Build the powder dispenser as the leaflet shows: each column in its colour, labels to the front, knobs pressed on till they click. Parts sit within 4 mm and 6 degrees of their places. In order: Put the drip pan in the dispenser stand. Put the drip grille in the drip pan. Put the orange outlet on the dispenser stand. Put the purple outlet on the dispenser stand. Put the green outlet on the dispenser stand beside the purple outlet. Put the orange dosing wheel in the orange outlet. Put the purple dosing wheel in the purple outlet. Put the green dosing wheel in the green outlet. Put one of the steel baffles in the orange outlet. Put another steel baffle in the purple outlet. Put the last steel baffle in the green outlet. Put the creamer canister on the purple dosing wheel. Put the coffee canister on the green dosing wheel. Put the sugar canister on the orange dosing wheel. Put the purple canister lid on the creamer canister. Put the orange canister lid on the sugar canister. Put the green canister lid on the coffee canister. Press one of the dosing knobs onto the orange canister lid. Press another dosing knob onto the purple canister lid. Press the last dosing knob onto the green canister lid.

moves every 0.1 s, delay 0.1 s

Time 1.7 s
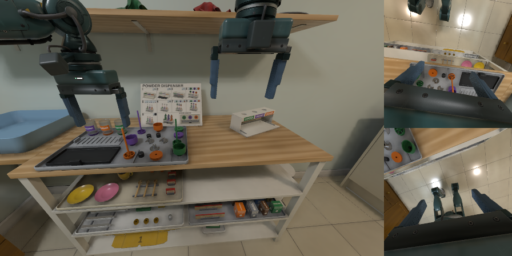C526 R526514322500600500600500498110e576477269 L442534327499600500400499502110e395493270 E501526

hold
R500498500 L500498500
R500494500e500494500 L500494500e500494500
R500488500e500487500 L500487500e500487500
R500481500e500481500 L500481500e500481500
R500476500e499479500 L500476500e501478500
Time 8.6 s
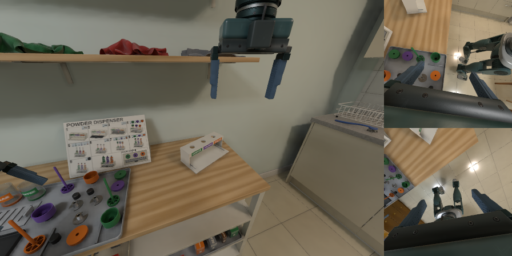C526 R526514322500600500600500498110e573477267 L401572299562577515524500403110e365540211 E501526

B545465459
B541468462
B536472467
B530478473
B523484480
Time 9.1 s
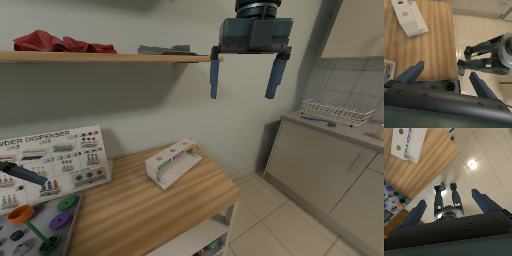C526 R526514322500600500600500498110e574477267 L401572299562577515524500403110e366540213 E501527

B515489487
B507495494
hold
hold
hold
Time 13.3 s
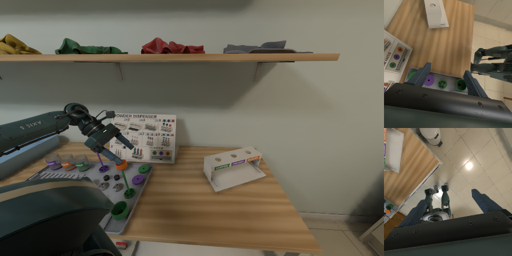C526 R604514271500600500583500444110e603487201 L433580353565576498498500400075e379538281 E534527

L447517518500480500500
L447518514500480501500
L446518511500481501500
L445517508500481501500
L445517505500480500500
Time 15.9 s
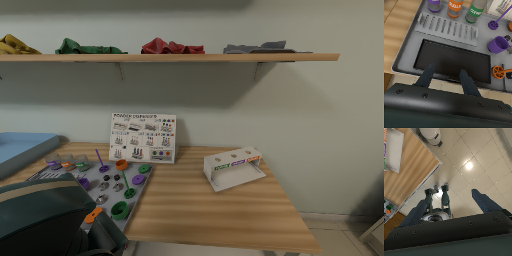C526 R604514271500600500583500444110e603487201 L322618324505577564600500493060e379552250 E534527

hold
hold
L509503497
L517507495
L518507493
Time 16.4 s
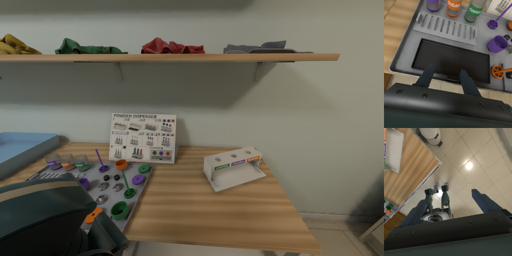C526 R604514271500600500583500444110e603487201 L324619324505577564600500493060e379552249 E534527

L514505495
L508503497
hold
hold
hold
hold
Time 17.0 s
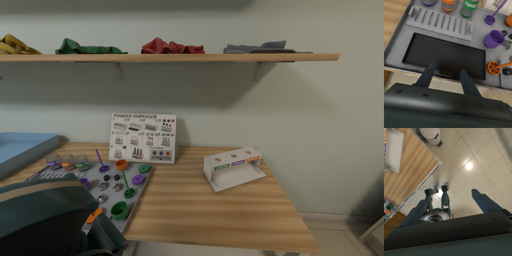C526 R604514271500600500583500444110e603487201 L329621322505577564600500493060e381550243 E534527

L500510500
L501520500
L501522500
L501516500
L500509499
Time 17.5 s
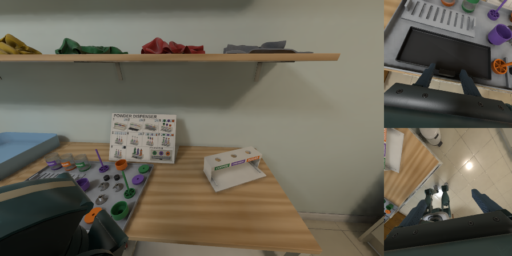C526 R604514271500600500583500444110e603487201 L329628322505577564600500492060e381555244 E534527

hold
hold
L500500500500500500468
hold
hold
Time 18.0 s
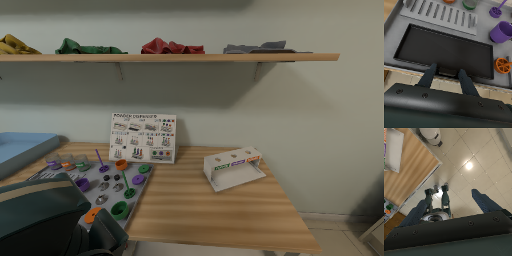C526 R604514271500600500583500444110e603487201 L329629322505577564600500492050e381556245 E534527

hold
hold
hold
L500499500
L500494500
L500488500
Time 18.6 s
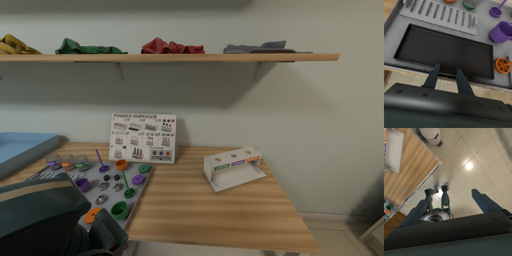C526 R604514271500600500583500444110e603487201 L329629322505577564600500492039e381556245 E534527

L500481500
L500478500
L500483499
L500490500
hold
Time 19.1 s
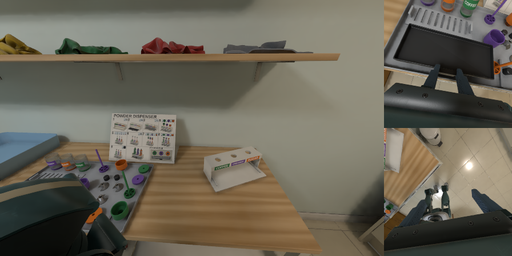C526 R604514271500600500583500444110e603487201 L329621321505577564600500493039e381550243 E534527

hold
hold
hold
L500499500e499494502
Le498487505
Le497482508
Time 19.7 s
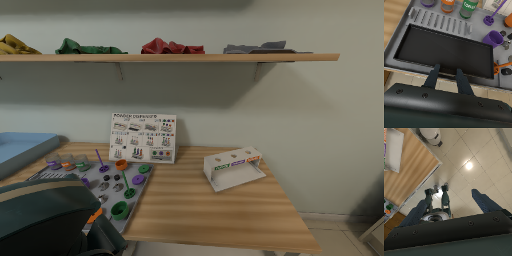C526 R604514271500600500583500445110e603487201 L329620322505577564600500492039e381549243 E534527

Le496482509
Le498482512
Le497482514
L500499500501500501500e498483513
Le498485513
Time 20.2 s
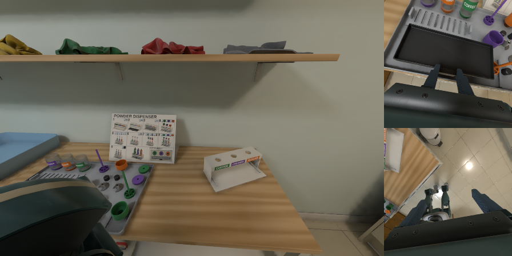C526 R604514271500600500583500444110e603486201 L329620322505577564600500492039e379540249 E534527

L500499501e498488514
Le500491510
hold
hold
hold
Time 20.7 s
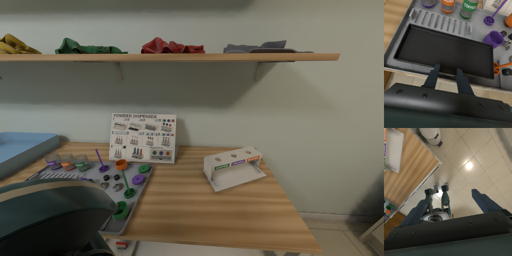C526 R604514271500600500583500444110e603487201 L329620322504576564600500493039e379534254 E534527

hold
L500499500e500494507
Le500490513
Le500489517
Le500490520
Le501490521
